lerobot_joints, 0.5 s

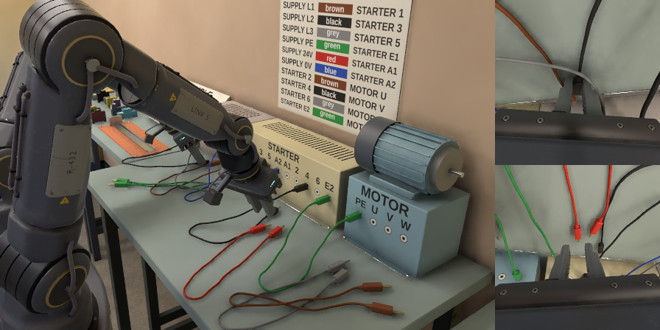R joints -23 14 -18 114 -17 27 -4, 489 -178 87, 47 15 -87, -31 95 0, 21. L joints 15 31 5 93 -9 27 -32, 589 280 17, 46 -19 -87, 38 93 0, 14. Torso joints 434. Base. Camera 6 -831 526, 52 76 -39, 83 -56 0
{"right_j1.pos": -22.9, "right_j2.pos": 13.5, "right_j3.pos": -18.2, "right_j4.pos": 114.2, "right_j5.pos": -16.9, "right_j6.pos": 26.6, "right_j7.pos": -3.8, "right_grip.pos": 19, "left_j1.pos": 15.4, "left_j2.pos": 31.3, "left_j3.pos": 5.2, "left_j4.pos": 93.2, "left_j5.pos": -9.0, "left_j6.pos": 27.2, "left_j7.pos": -31.8, "left_grip.pos": 12, "t1.pos": 434.4, "forward.pos": 0.0, "left.pos": 0.0, "turn_left.pos": 0.0}

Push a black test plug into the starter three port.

{"right_j1.pos": -23.0, "right_j2.pos": 13.5, "right_j3.pos": -18.3, "right_j4.pos": 114.2, "right_j5.pos": -17.0, "right_j6.pos": 26.6, "right_j7.pos": -3.7, "right_grip.pos": 19, "left_j1.pos": 15.0, "left_j2.pos": 28.8, "left_j3.pos": 5.5, "left_j4.pos": 93.0, "left_j5.pos": -8.7, "left_j6.pos": 30.0, "left_j7.pos": -31.6, "left_grip.pos": 0, "t1.pos": 434.5, "forward.pos": 0.1, "left.pos": 0.0, "turn_left.pos": 0.0}
